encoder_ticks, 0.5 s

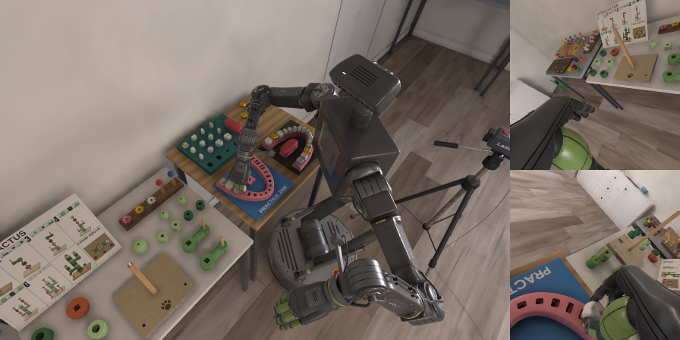R joints 57 44 -71 121 59 -61 15, 398 -53 73, -1 1 -100, 52 86 1, 11, tips 15 28 124, 16 63 126, 7 45 63, -10 42 57, -22 41 52. L joints -23 78 68 112 87 -100 10, 334 487 327, 0 0 -100, -100 0 0, 96, tips 15 12 123, 21 -106 124, 4 -106 125, -13 -107 122, -28 -104 102. Torso joints 403. Base. Camera 487 647 1124, -12 -59 -80, -98 18 1
2699,2544,1243,3423,2724,1352,2216,11,15,28,124,16,63,126,7,45,63,-10,42,57,-22,41,52,1788,2931,2824,3321,3039,916,2167,96,15,12,123,21,-106,124,4,-106,125,-13,-107,122,-28,-104,102,403,0,0,2048

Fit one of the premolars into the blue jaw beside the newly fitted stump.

2682,2542,1235,3414,2706,1367,2211,0,16,37,122,17,53,123,7,45,63,-10,42,56,-21,41,52,1788,2931,2824,3321,3039,916,2167,96,15,12,123,21,-106,124,4,-106,125,-13,-107,122,-28,-104,102,403,0,0,2048
